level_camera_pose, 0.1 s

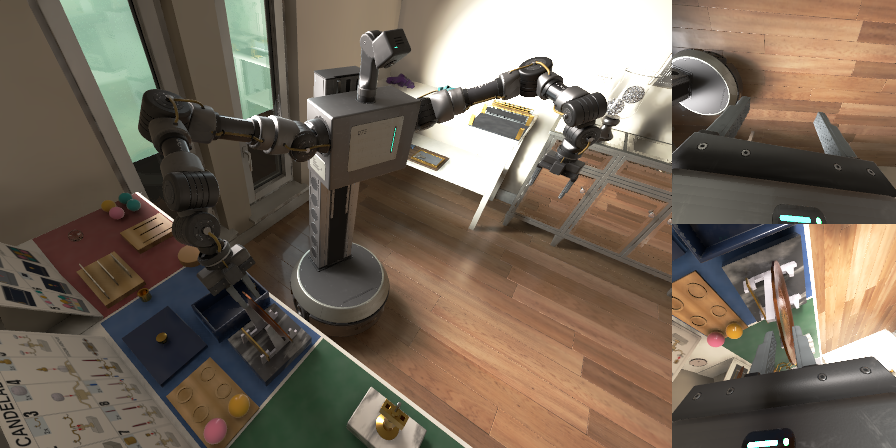R -174 628 421, 42 89 -16, 68 -19 71, 24. L 775 599 889, 0 100 0, 68 0 -73, 90. Camera 833, 3 67 74, 100 -5 0
R456657355542589484568481571024 L694650472500600500568500427090

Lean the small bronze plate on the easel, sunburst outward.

R456656355542589484568482571024
